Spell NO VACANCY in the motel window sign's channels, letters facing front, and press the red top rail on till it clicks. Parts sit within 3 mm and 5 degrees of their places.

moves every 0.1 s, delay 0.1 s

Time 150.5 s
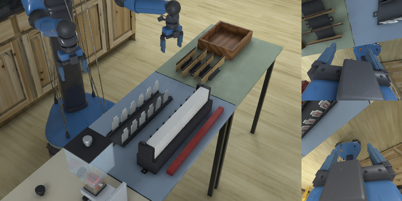C540 R414728566500600500414500448094e369692628 L527747653500600500414500448094e462697700

hold
B501500503
B503499510
L500500500 B507498520
B511496531
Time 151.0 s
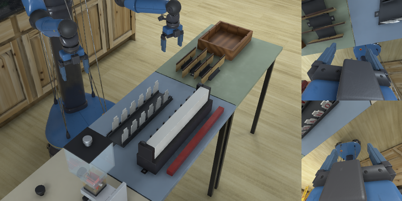C540 R417727567500600500415500447094e370692627 L528747656500600500415500447094e462697700

B515495541
B517495549
B520495556
B522494563
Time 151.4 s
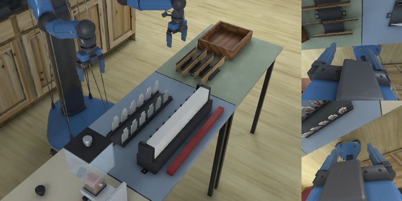C540 R438728566500600500423500436094e381692621 L536747669500600500423500436094e465697705

B524493570
B525493574
B527493577
B528493578
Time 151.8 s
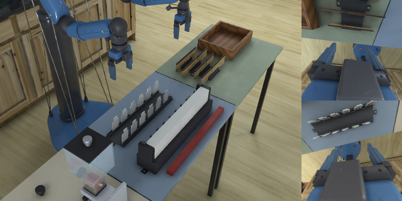C540 R471728572500600500439500421094e403692613 L544747694500600500439500421094e467697713

B528493578
B527493577
B526493576
B525494573
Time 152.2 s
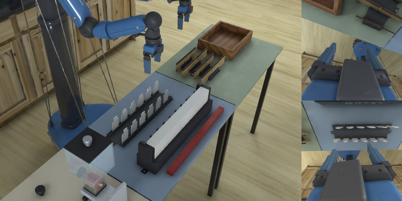C540 R505728586500600500459500409094e429692610 L548748722500600500459500409094e468697722

B523494567
B521494560
R499499500 B518495553
B515496545
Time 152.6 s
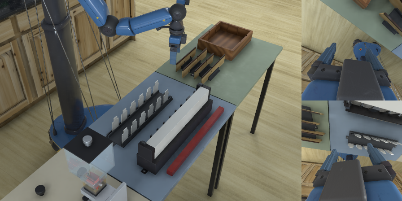C540 R531728605500600500478500402094e452692613 L545748746500600500478500402094e467697730

B512496536
B509497527
B506498517
hold
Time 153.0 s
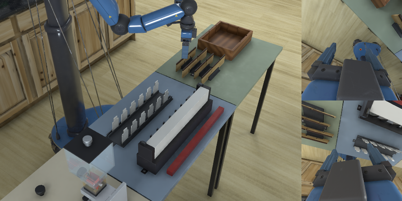C540 R542728616500600500489500401094e464692617 L542748758500600500488500401094e465697735

hold
hold
hold
hold
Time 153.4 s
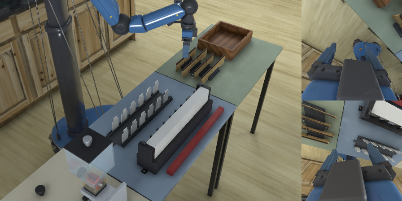C540 R542727616500600500489500401094e465692617 L541747758500600500489500401094e465697735

hold
R492503496499499500460
R481506490499497499460
R468510483499495498460
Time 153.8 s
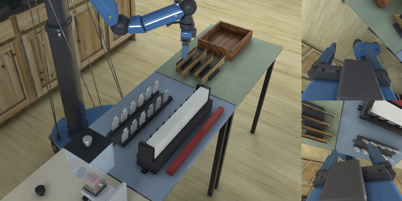C540 R540728615500600499490499400094e464692617 L542748758500600500489500401094e465697735

R458512478498493497460
R453514476497492497460
R453515476497492498472
R454515476497492498500
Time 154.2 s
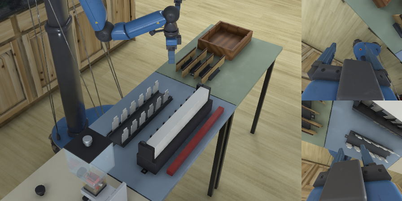C540 R522734605505600496501496400046e446700615 L541747758500600500489500401094e465697735

R455515476497493498500
R454515477497493498500
R454515477497492498500
R454515476497492498500
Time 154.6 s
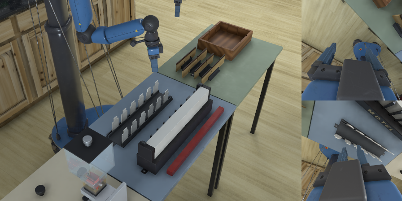C540 R501741595509599493512492401032e424704617 L542748758500600500489500401094e465697735

R455514476497493498500
R460513479497494498500
R467511483498494498500
R478507489498496499500
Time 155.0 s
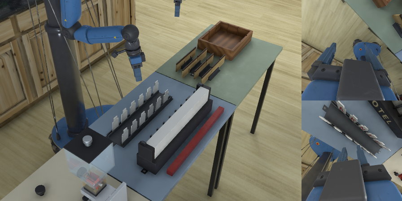C540 R483747585513599491522488403032e406703624 L541747758500600500489500401094e465697735

R489504494
R496502498
R499500499
hold
